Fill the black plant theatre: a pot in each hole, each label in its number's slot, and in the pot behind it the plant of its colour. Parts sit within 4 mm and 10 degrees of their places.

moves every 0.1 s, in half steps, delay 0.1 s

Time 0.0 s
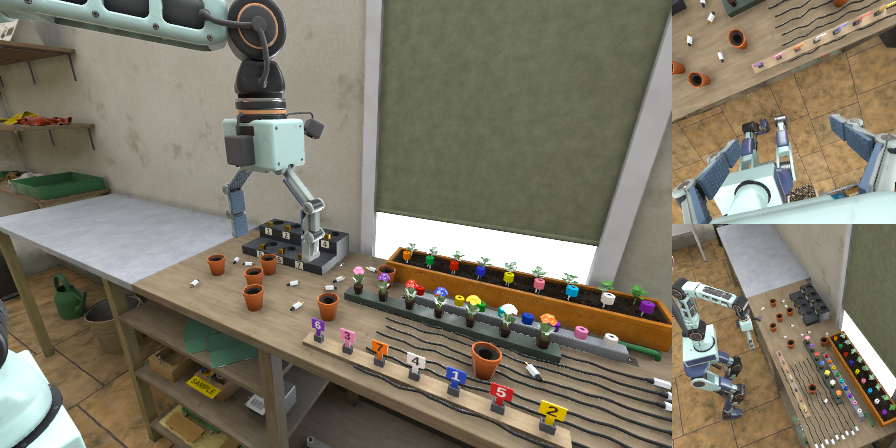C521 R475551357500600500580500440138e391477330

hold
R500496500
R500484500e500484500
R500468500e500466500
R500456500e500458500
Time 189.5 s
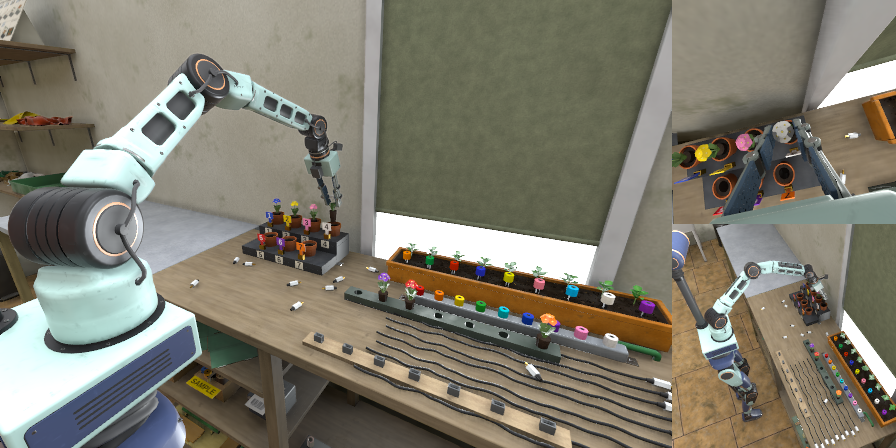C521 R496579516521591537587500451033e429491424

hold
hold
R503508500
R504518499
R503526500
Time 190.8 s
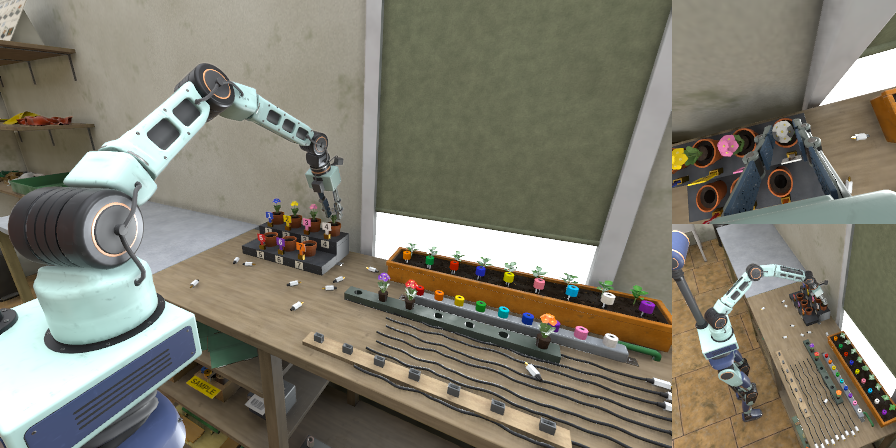C521 R497590516521591537587500451033e431495426

hold
hold
R501500501
hold
hold
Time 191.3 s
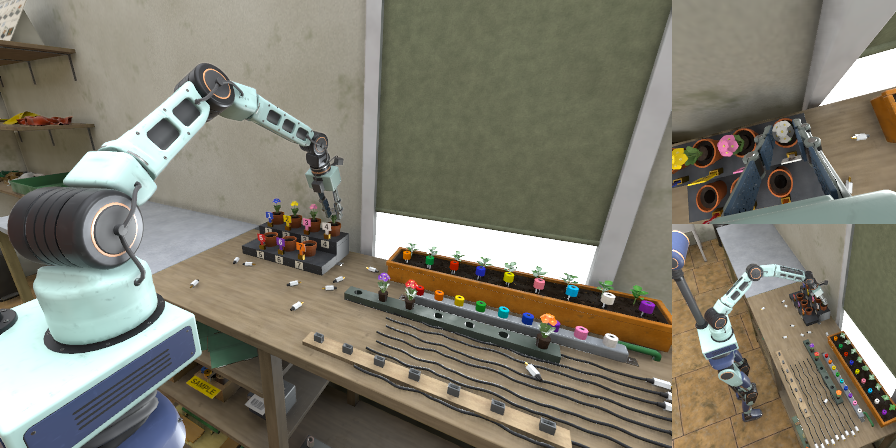C521 R497590516521591537587500451033e431495426

hold
R500502500500500500519
hold
hold
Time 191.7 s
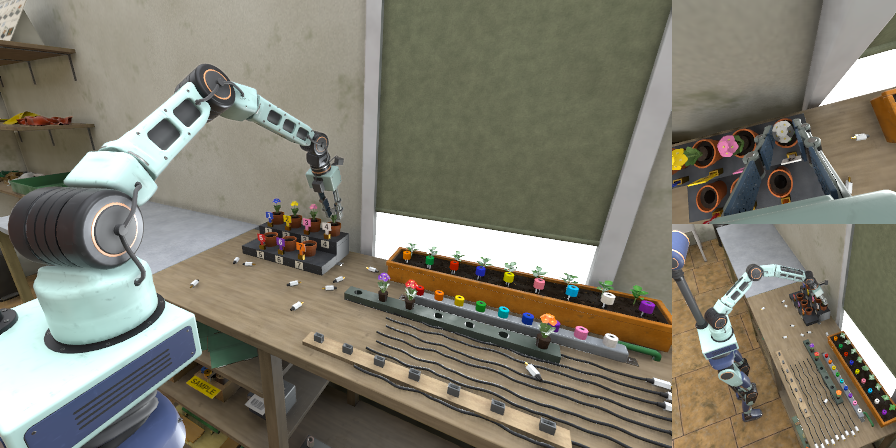C521 R497591516521591537587500451039e431496426

hold
hold
R500492500
R499482499
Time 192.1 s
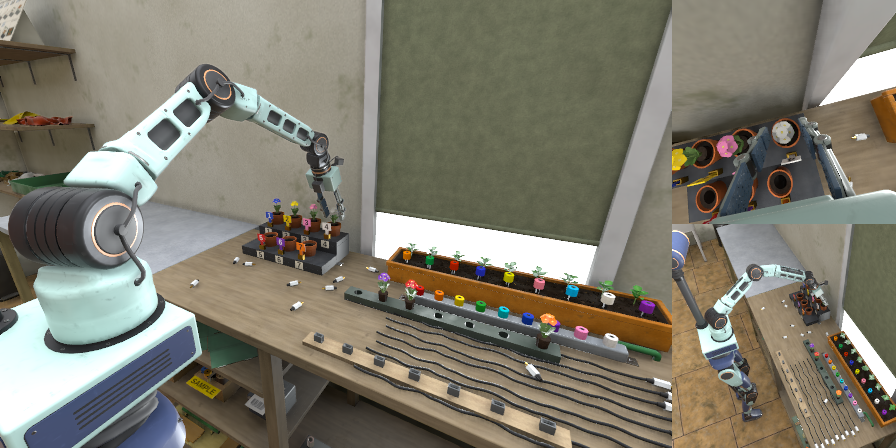C521 R497590516521591537587500451052e431495426

R500460497
R501436496
R510424482
R520424463
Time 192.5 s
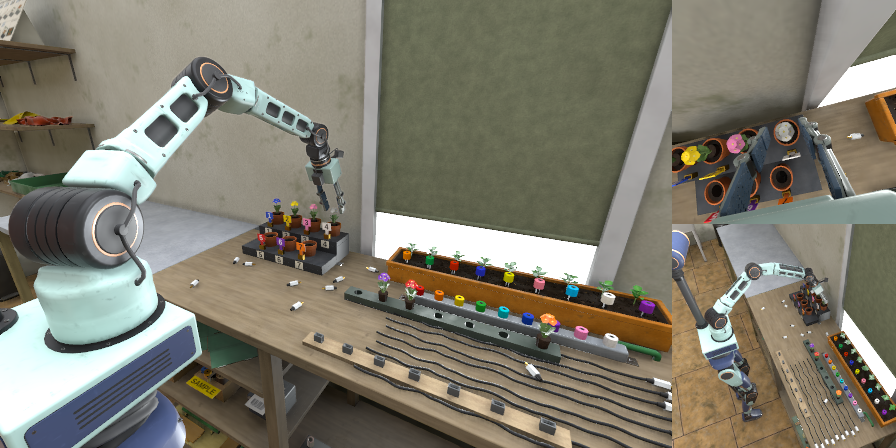C521 R498580515521591537587500451052e430490422

R533438440
R540458422
R546482413
R549498411
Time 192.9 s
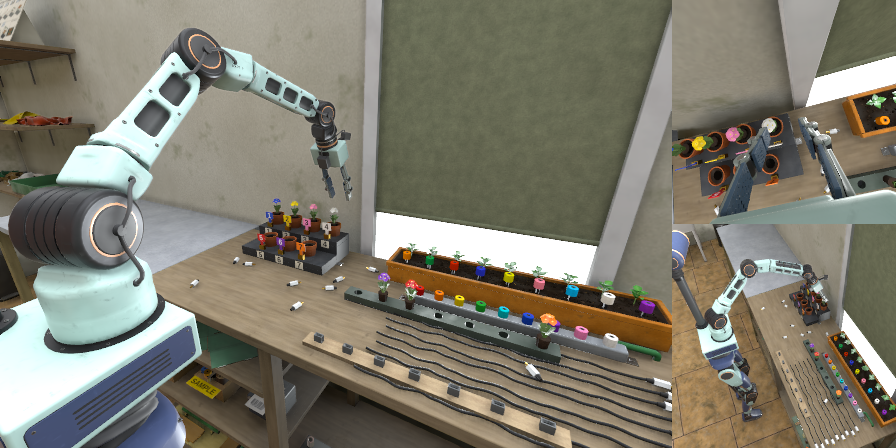C521 R505568501521590537587500451052e433478412

R550512409e518470464
R547520409
R547526412
R547530412
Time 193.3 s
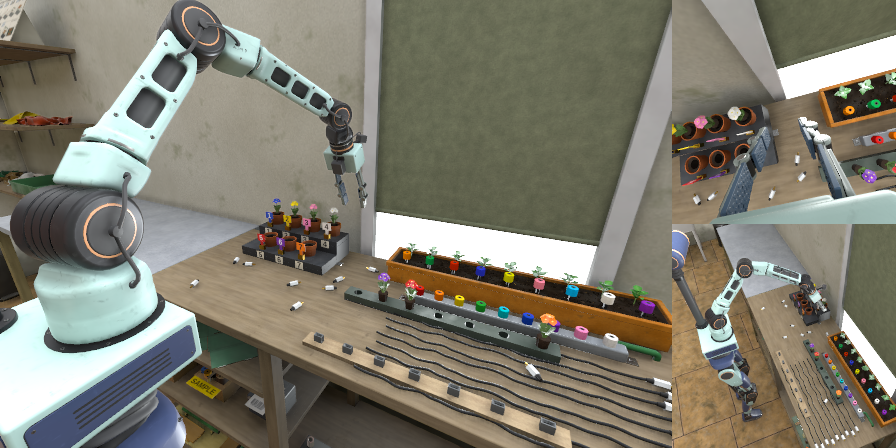C521 R516571481521591537587500451052e438472404

R546532413
R546532413
R547532412
R547532412
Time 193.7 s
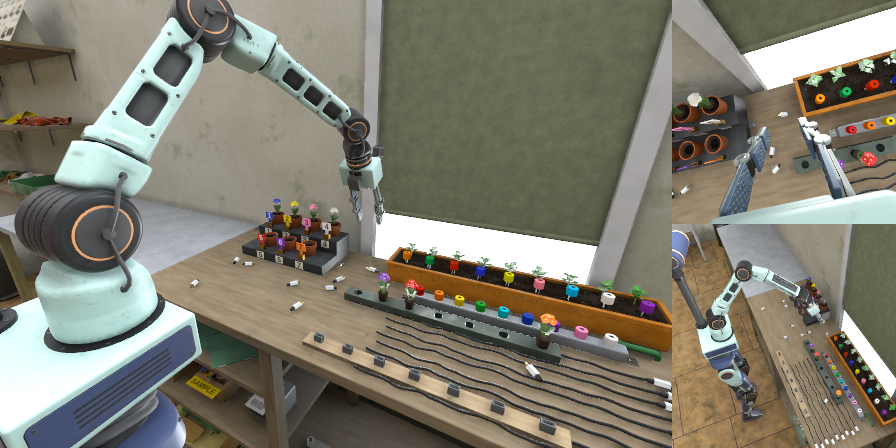C521 R526578461521591537587500451052e446470396

R546534413
R546534413
R547534412
R547534415e541512473
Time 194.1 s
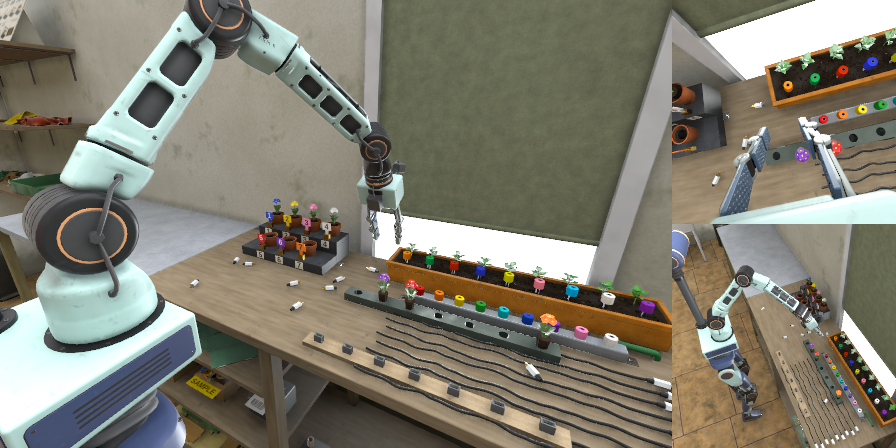C521 R535584444521591537587500451052e454470390

R543538419e541516476
R539540429e541516476
R526540450e535516481
R515536473e525516491
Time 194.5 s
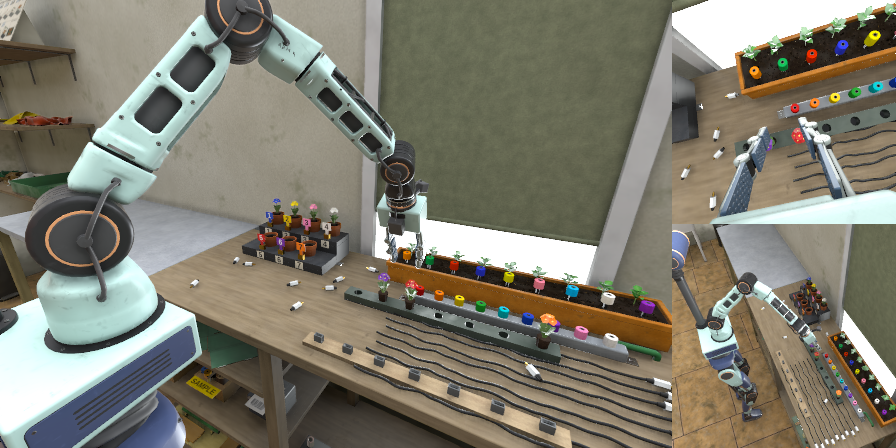C521 R545594425520591537587501451052e465474383

R504526490
R501512499500500497500
R500504500
hold
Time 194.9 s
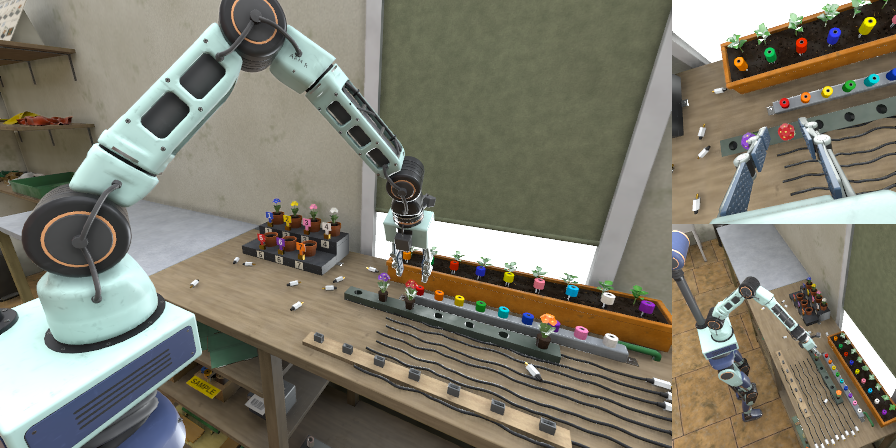C521 R546599423521591537587500451052e467476383

hold
R501510499
R503522497
R503538500
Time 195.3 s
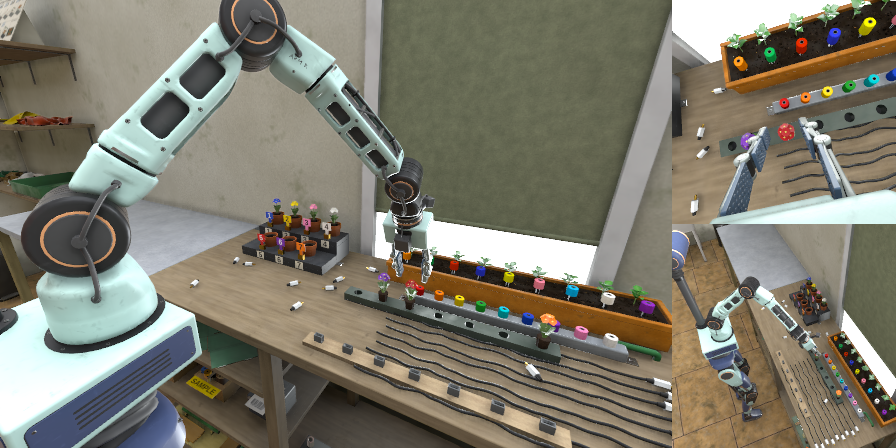C521 R546600423521591537587500451052e469477383

R501546501
R500540500
R501528499
R499516501
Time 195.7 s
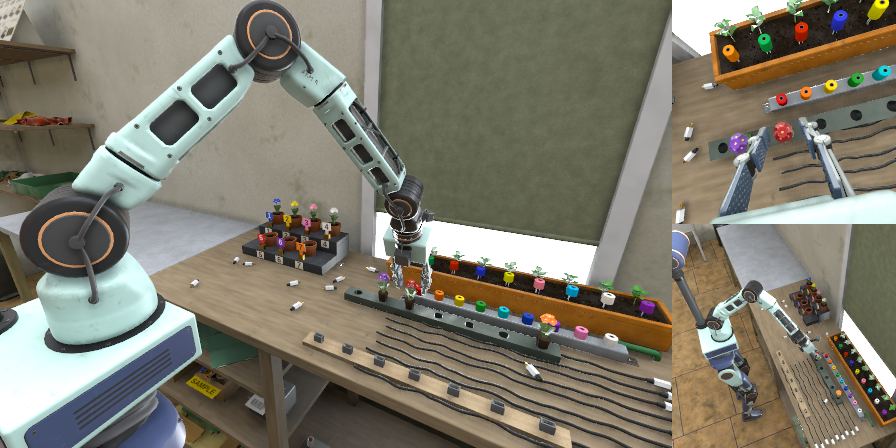C521 R546609423521591537587500451052e473481383

R500508500
hold
hold
R500500500500500500479
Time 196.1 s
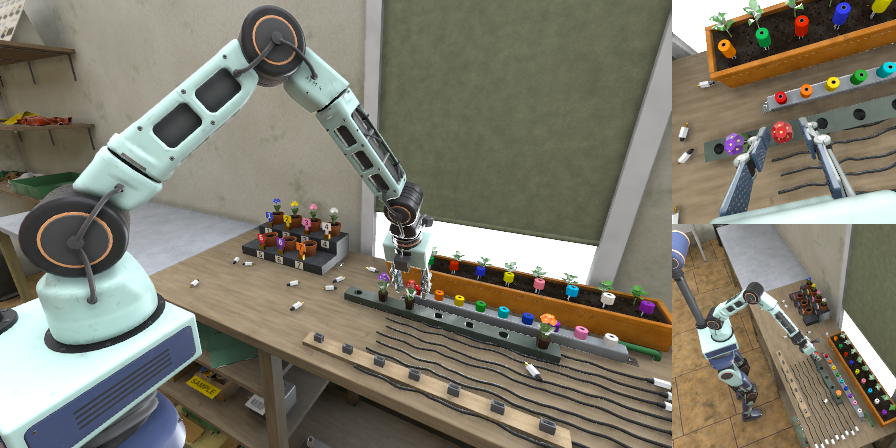C521 R546610423521591537587500451052e474482382

hold
hold
hold
hold
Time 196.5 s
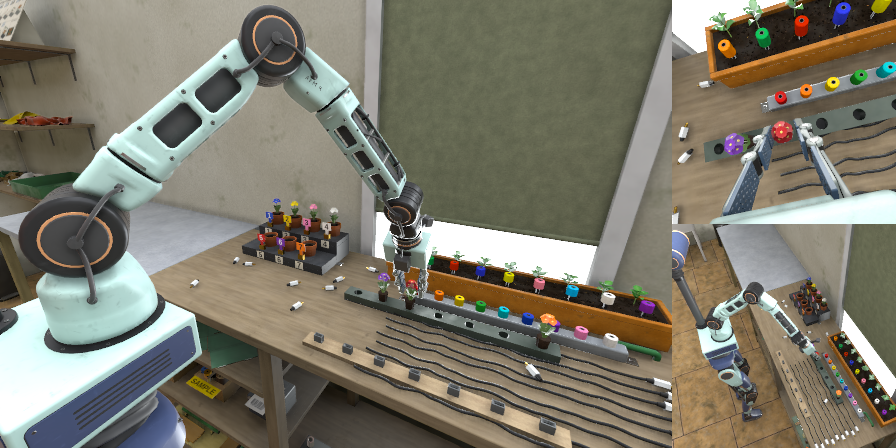C521 R546610423521591537587500451033e474482382

hold
R500498500
R500486500
R499472501
R497452500
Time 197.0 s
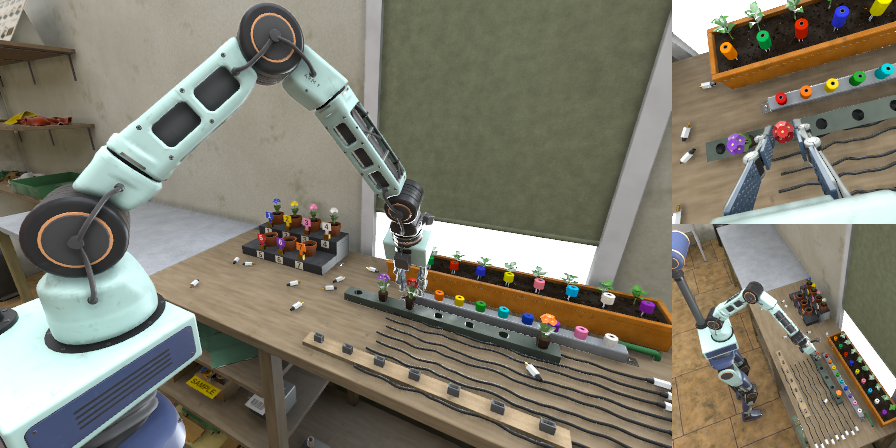C521 R546608423521590537587500451033e473481382

R494434503
R485414513
R475404523e438456509
R459410536
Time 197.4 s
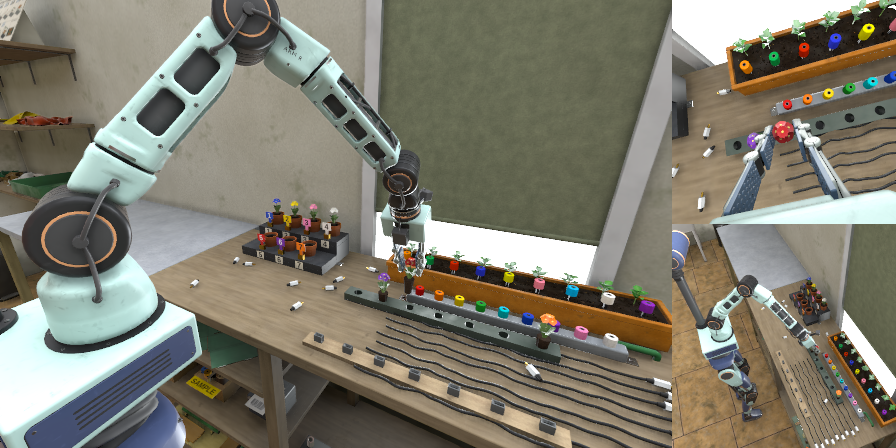C521 R543589425521590537587500451033e461471383

R445426550
R435442560
R427456566
R420470570
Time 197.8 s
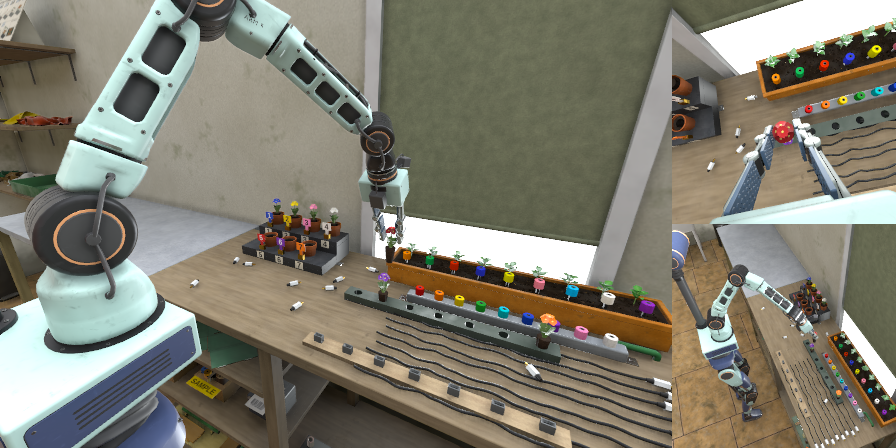C521 R529576438521590537587499451033e446463384

R420482573
R419492574500500503500
R419498571
R419504571e455500526
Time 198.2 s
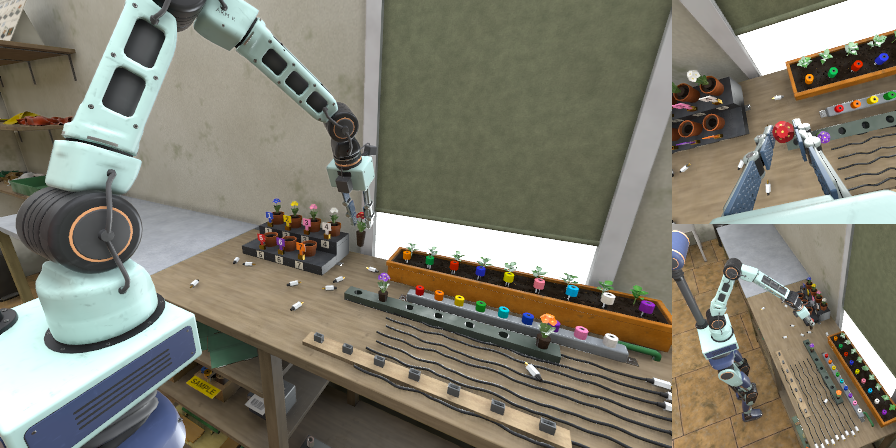C521 R514573452521591537587500450033e438461386

R416508574
R417512576
R421512571
R419512571
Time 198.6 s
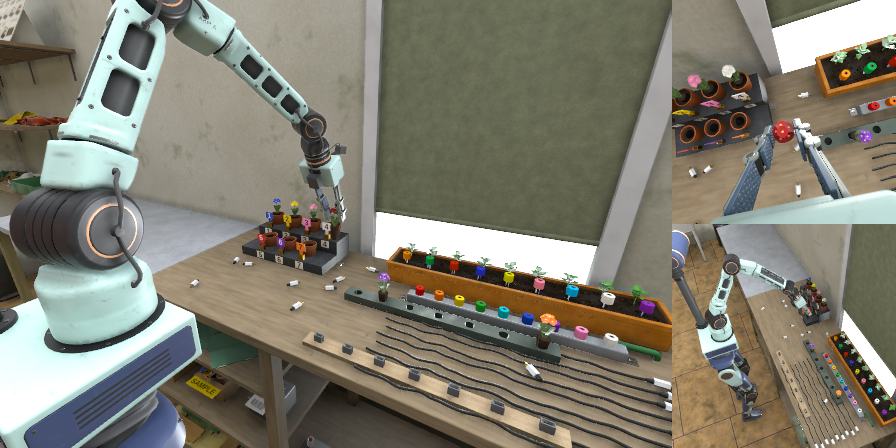C521 R496575468521591537587500450033e428462392

R419514571
R419514574
R421512571
R420512570e447526540
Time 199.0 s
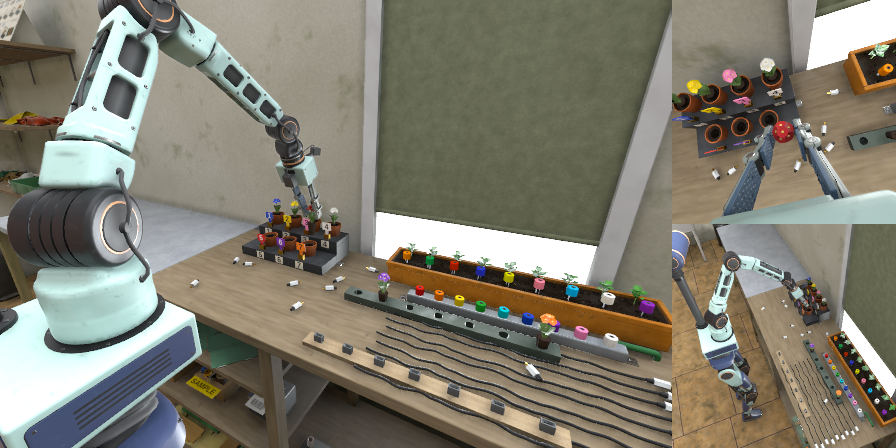C521 R476578487521591537587500451033e417466402

R417512573e444532540
R416512574
R419512571
R421512571
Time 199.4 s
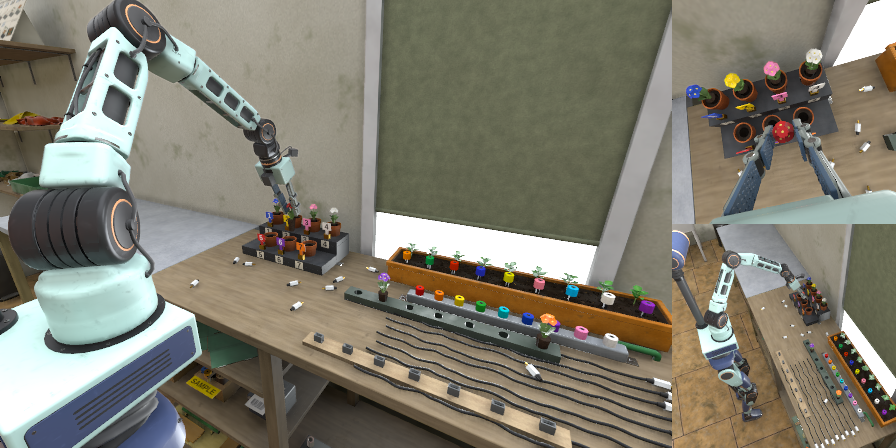C521 R458581503521591537587500451033e405474410

R420516573
R423520570
R431524561
R455530540
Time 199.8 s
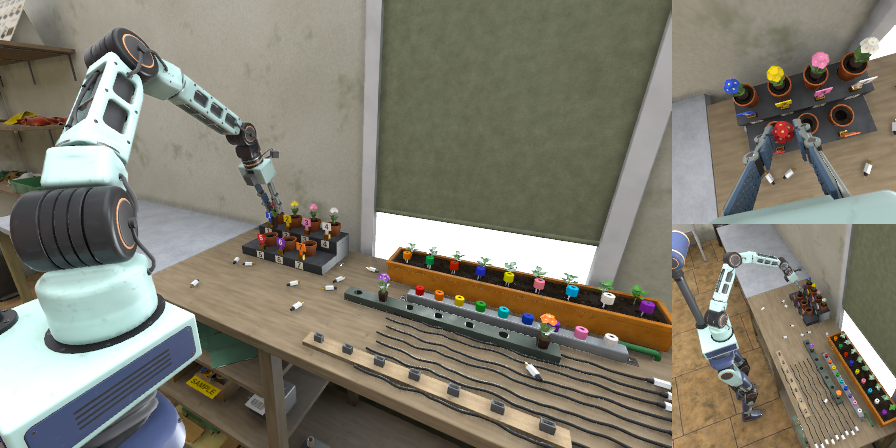C521 R441585518521591537587500451033e396484418

R476532521
R492522509
R499510501
hold
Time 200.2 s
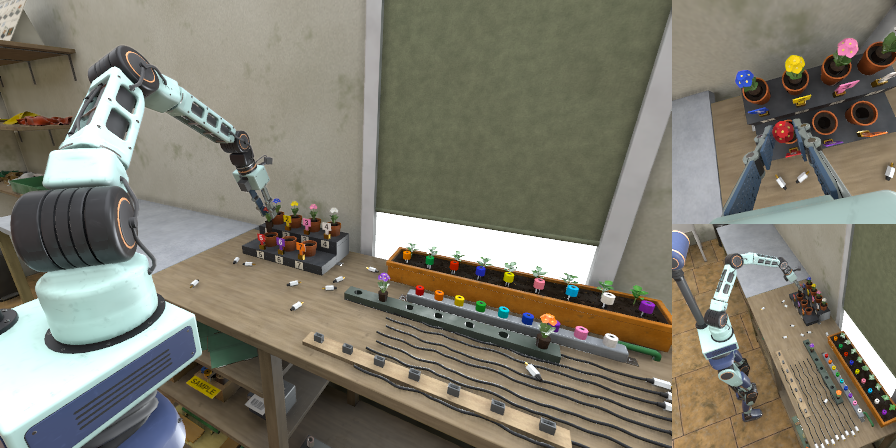C521 R438590521521590537587500451033e394488421

hold
hold
R503508500
R506518497
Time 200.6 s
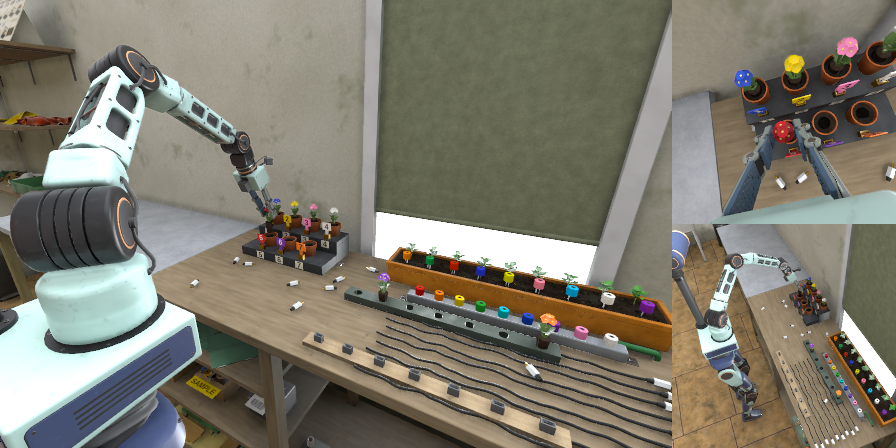C521 R438591521521590537587500451033e395488421

R506526497
R503528500
R500530500
R500530500
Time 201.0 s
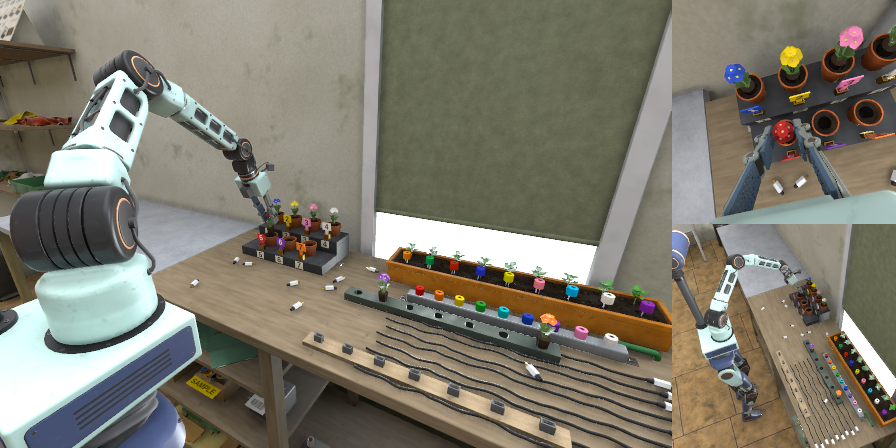C521 R439596520521590537587500451033e395490422

R500528500
R499526499
R500516500
R501506501
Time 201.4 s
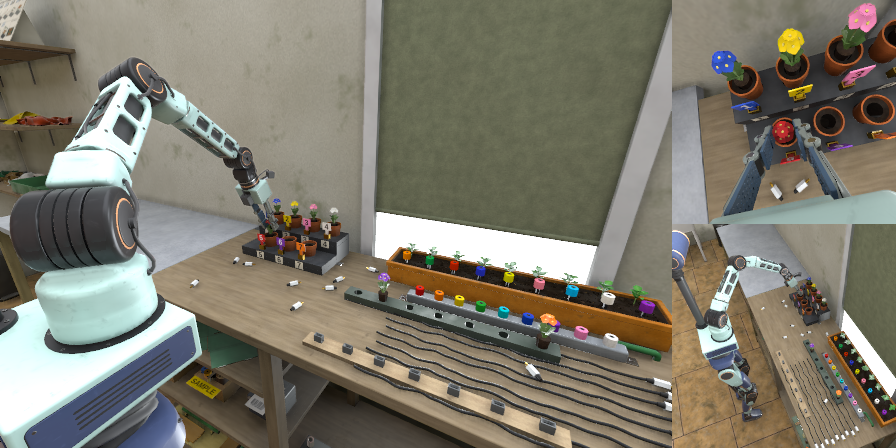C521 R439602520521590537587500451033e396493424

hold
hold
R500504500497500500519
hold
R500502500500500500500
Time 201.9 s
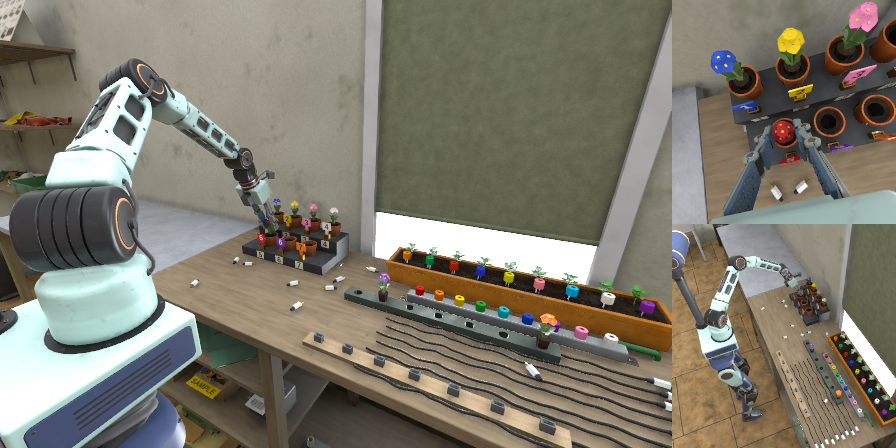C521 R439603520521591536587500451039e396494425

hold
R500498500
hold
R500492500
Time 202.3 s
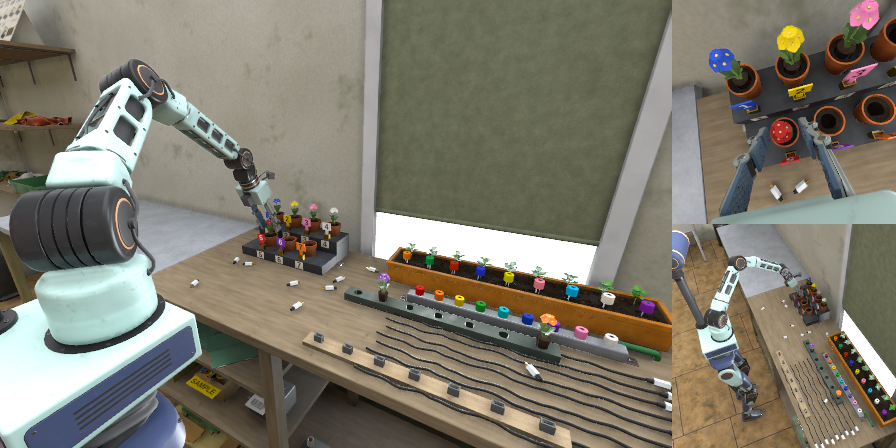C521 R439603520521591537587500451052e396493425

R500480500
R501460499
R504434496e493470479
R515418484
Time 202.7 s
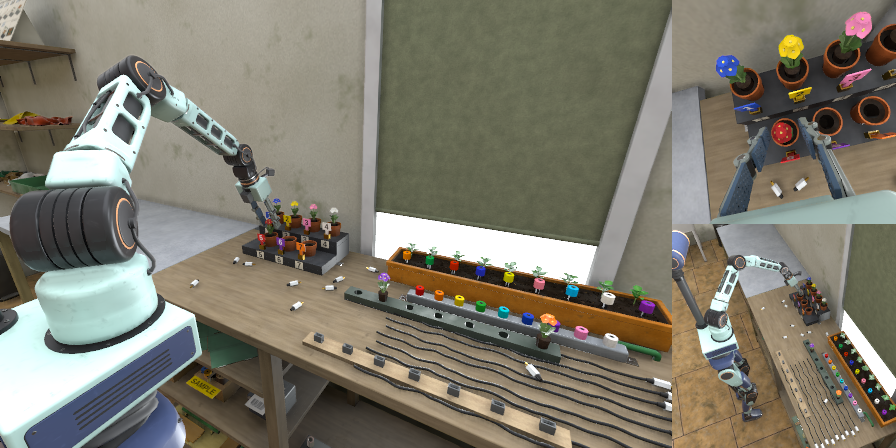C521 R439596520521591537587500451052e395489422

R531414469
R551428452
R566448439
R574468430
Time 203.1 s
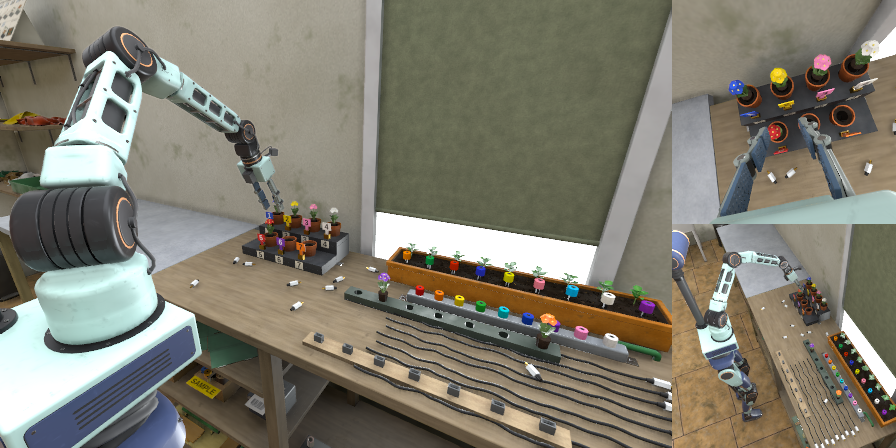C521 R447579512521591537587500451052e400477412

R577484427
R576496426
R580504424
R580512424e544478473
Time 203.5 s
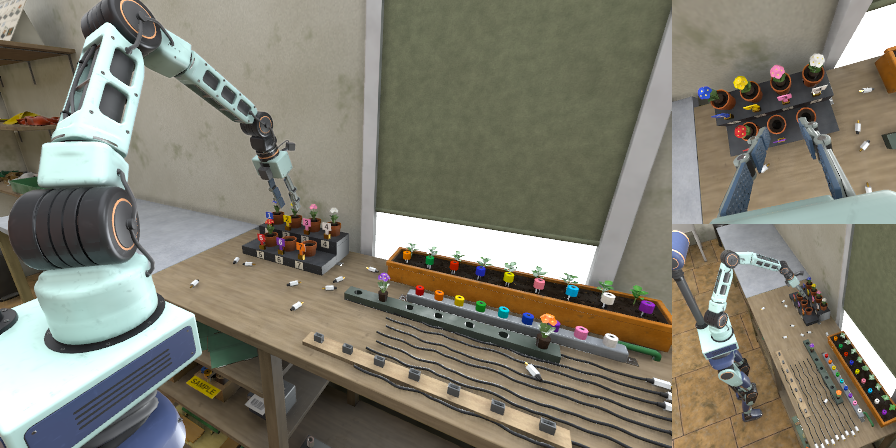C521 R464576496521591537587500451052e410468404

R579518426
R577518427
R577518427
R580520424
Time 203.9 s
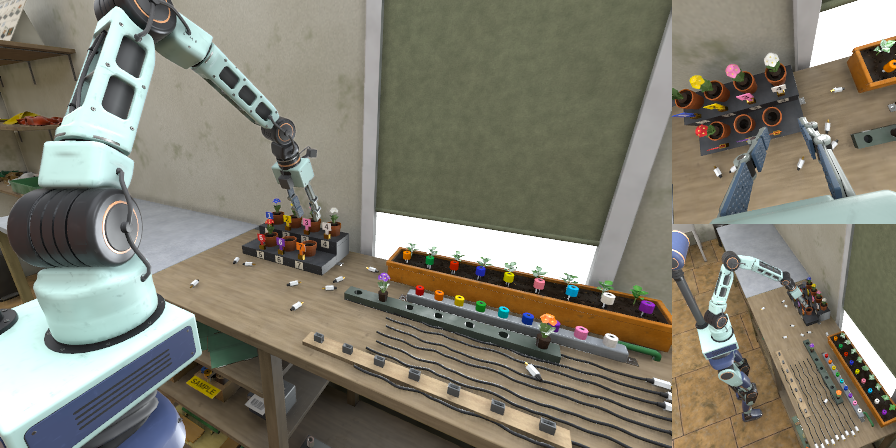C521 R479579481520591537587500451052e419465400

R577520424
R579520426
R577520427
R577520427501500499500
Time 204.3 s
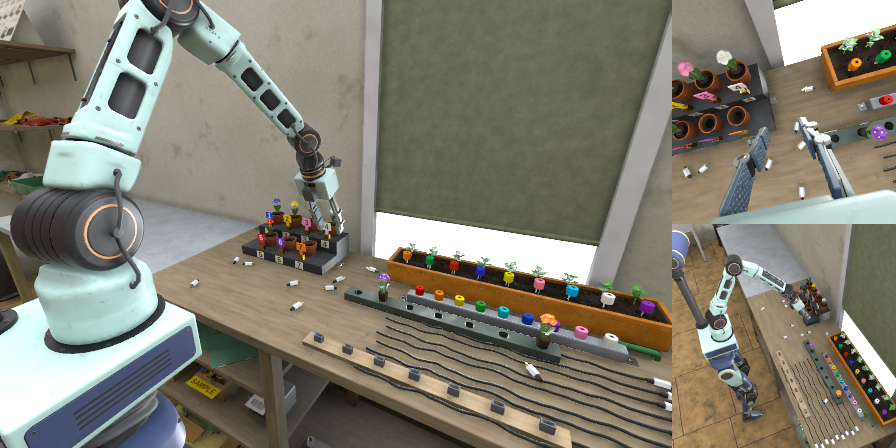C521 R499584462520591537587500451052e435463392

R579518426
R579518423
R576520426e552512481
R576524429
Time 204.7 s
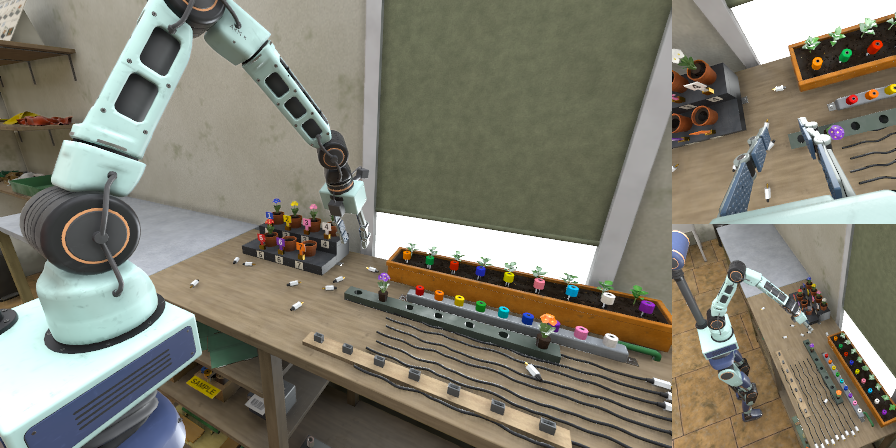C521 R516589446521590537587500451052e448465386

R572528433
R556534446
R532534470
R514528489
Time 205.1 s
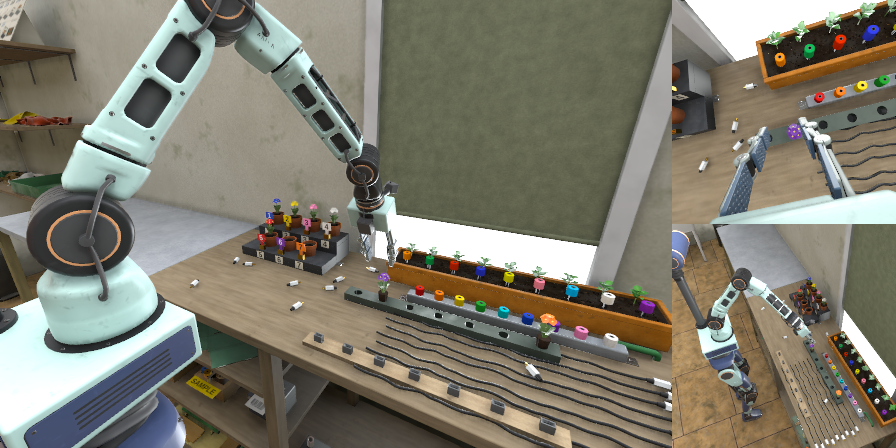C521 R529595432520591537587501451052e459469382

R503516497
R500506500
hold
hold
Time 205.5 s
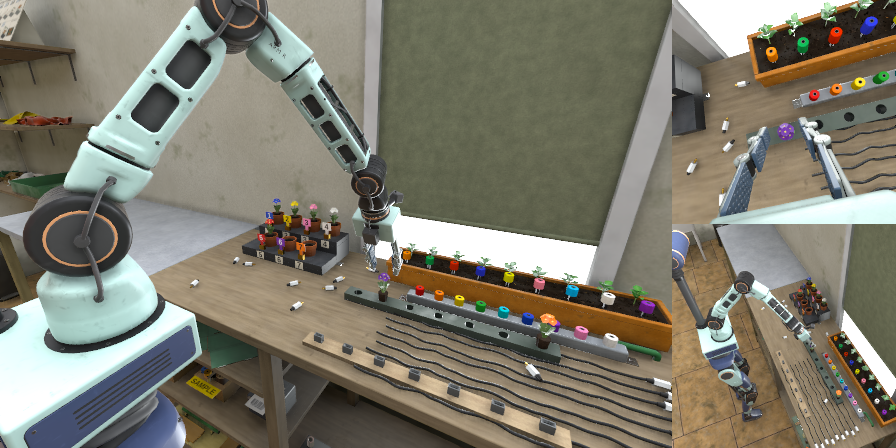C521 R530599432521591537587500451052e460470382

R500500500
hold
R500506500
R499516501
R499528501
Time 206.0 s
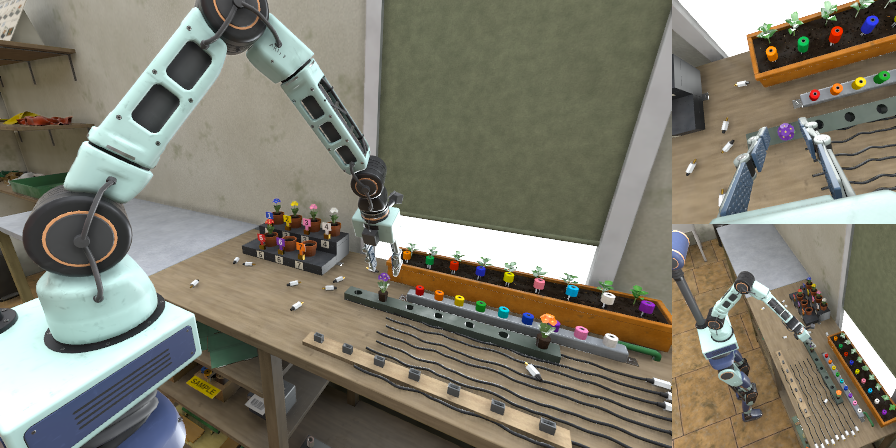C521 R530600432521591537587500451052e461471382

R500542500
R500544500
R501534501
R500520500
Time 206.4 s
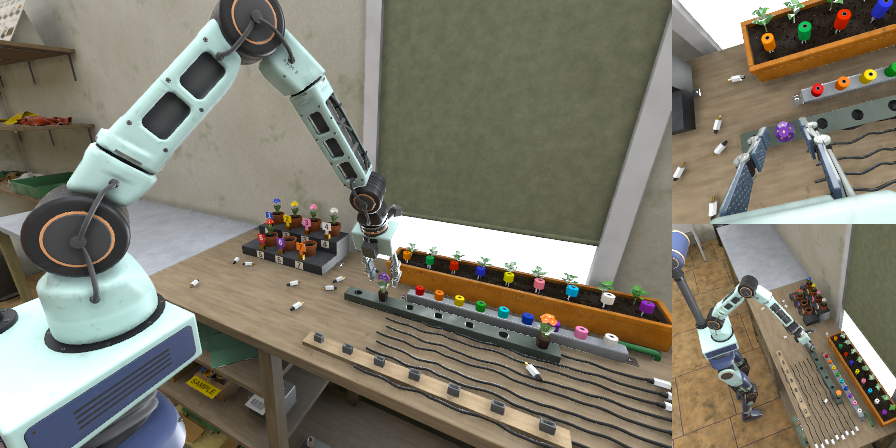C521 R530608432521591537587500451052e466474382

R500510500
R500504500
hold
hold
R500500500500500500479
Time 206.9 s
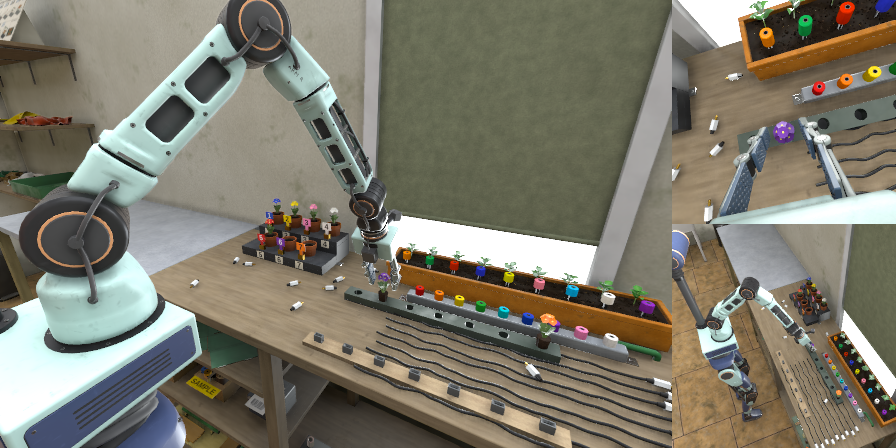C521 R530610432521591537587500451052e468476382

hold
hold
hold
hold
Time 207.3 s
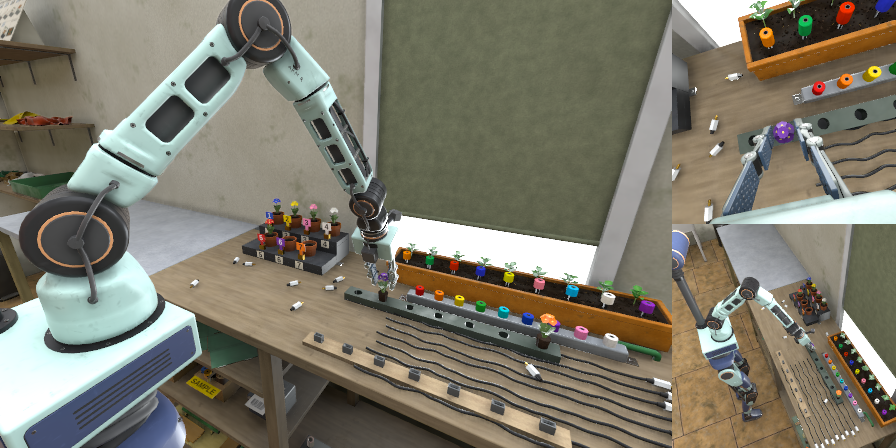C521 R530610432521591537587500451033e468476382

hold
R500498500
R500488500
R499472501
R493454504
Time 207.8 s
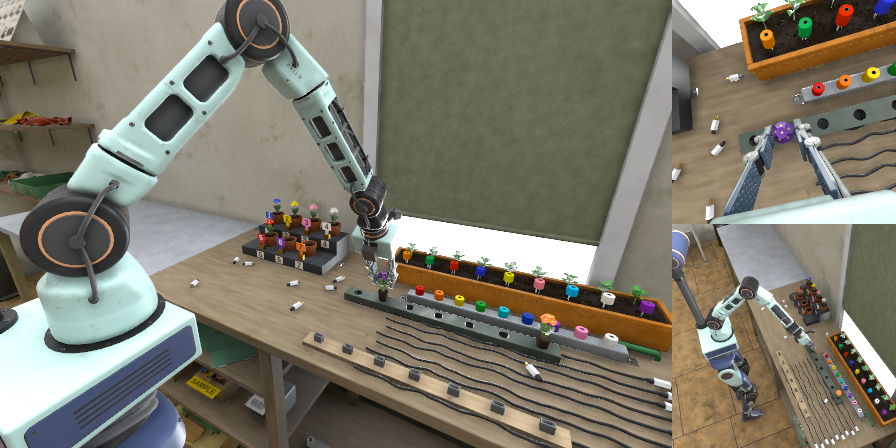C521 R530607432521590537587500451033e466474382

R485442513
R465440536
R445448558
R431462573
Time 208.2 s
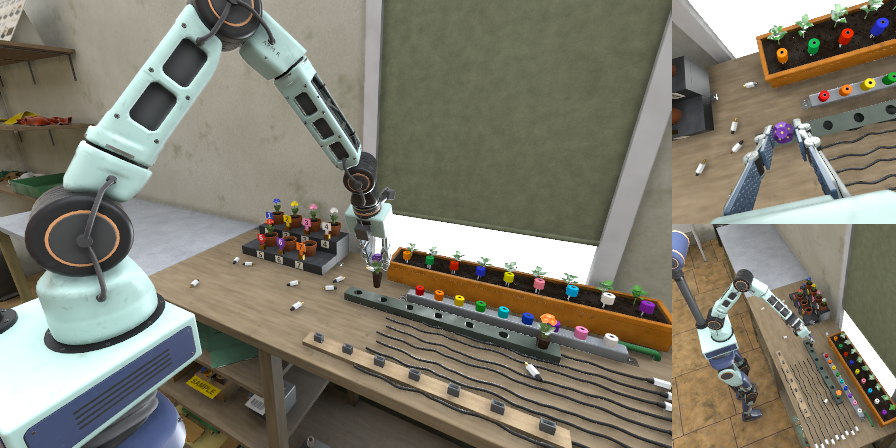C521 R523595440521590537587500451033e454468385

R427474577
R427482577
R426484578e437498542
R424484580e435502543
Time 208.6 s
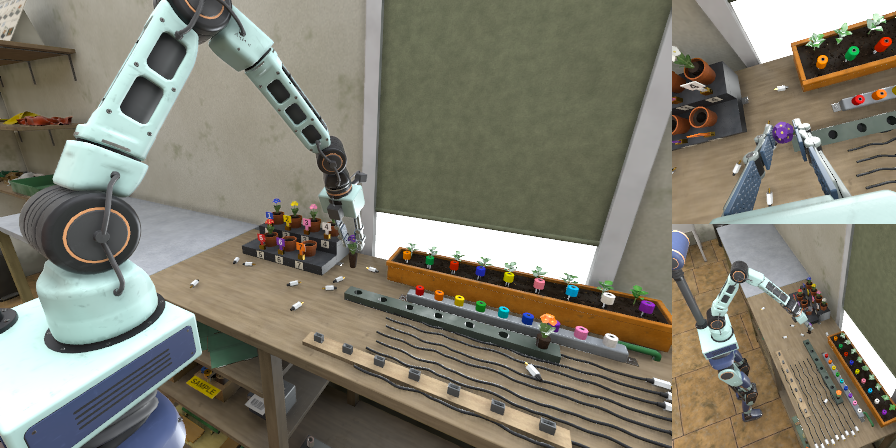C521 R507590457521590537587500451033e440465393

R426486578e439504536
R423486578e441506534
R424486577
R424484580
